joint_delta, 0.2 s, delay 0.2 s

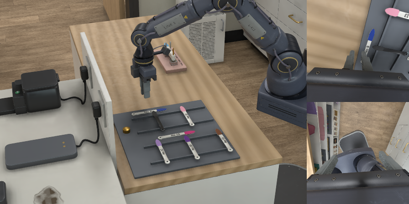R joints -30 -13 3 114 -16 90 53, 251 -169 281, 0 0 -100, -31 -95 0, 110. L joints 42 27 4 82 -20 60 -146, 409 535 71, 0 -1 -100, -90 43 0, 18. Torso joints 495. Base. Camera -666 1672 1000, 57 -63 -53, -75 -66 -2

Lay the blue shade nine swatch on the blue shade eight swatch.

L558532510478498475371500 B500500500
